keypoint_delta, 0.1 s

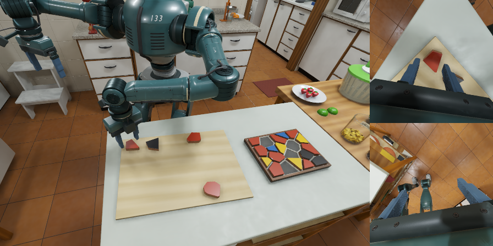R -495 360 636, 0 100 0, -93 0 37, 110. L -179 510 431, 0 100 1, 73 -1 68, 50. Base. Camera 1441, 3 69 72, 100 -5 0

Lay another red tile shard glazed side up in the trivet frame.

L501512502499500498499500498 B500500500
